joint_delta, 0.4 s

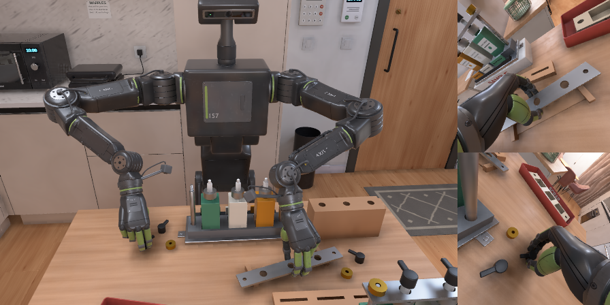R joints 92 64 -115 119 -134 45 -120, 461 -241 18, -1 0 -100, 97 25 -1, 15, tips 15 30 124, 24 59 125, 6 59 125, -10 43 56, -22 41 51. L joints 91 32 -109 96 49 -70 95, 567 144 31, 0 0 -100, -96 -29 0, 33, tips 15 -24 124, 24 -71 125, 6 -71 125, -10 -41 58, -21 -40 52. Torso joints 465. Base. Camera 1160 -41 664, -88 4 -47, 4 100 0

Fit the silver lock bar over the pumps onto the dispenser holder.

R499500499499499499501486t501519494i499492497m499491496r500500500l500500500 L520508515511522483482485t502479494i499509498m500511497r500500500l500499499 B500500500
